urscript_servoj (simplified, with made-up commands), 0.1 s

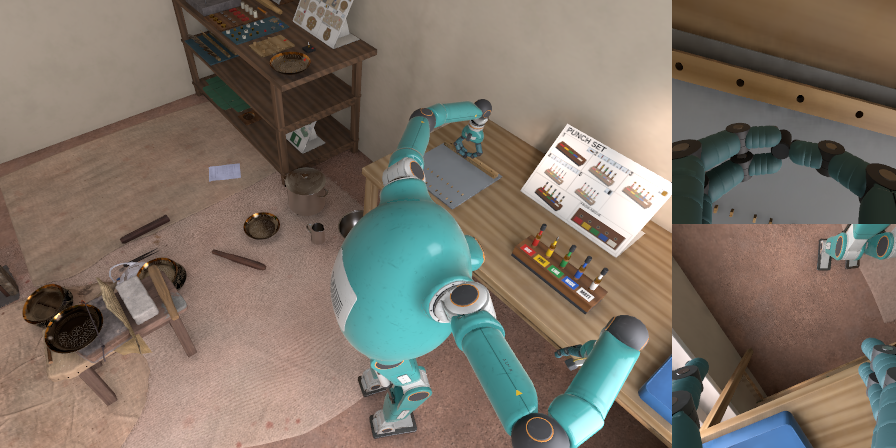R joints 121 120 -97 131 -71 93 124, 277 -403 238, 0 0 -100, 0 100 0, 126, tips 0 -75 146, 12 74 147, -12 74 147. L joints 61 79 -58 53 -88 81 -66, 466 627 52, -3 5 -100, 60 -80 -6, 5, tips 0 12 129, 12 -10 130, -12 -9 130. Torso joints 472. Base. Camera -386 -714 1306, 14 65 -75, 98 -21 0
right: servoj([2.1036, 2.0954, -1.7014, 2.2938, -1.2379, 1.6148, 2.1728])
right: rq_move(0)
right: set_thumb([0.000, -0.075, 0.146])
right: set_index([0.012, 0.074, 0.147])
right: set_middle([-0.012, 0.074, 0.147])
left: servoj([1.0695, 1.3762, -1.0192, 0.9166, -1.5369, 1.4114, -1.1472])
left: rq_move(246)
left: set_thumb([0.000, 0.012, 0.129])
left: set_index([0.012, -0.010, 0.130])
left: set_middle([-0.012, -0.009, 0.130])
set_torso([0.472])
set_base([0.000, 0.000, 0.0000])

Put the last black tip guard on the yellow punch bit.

left: servoj([1.0764, 1.3835, -1.0176, 0.9223, -1.5358, 1.4228, -1.1457])
left: rq_move(255)
left: set_thumb([0.000, 0.008, 0.126])
left: set_index([0.012, -0.007, 0.128])
left: set_middle([-0.012, -0.006, 0.129])
set_base([0.000, 0.000, -0.0001])
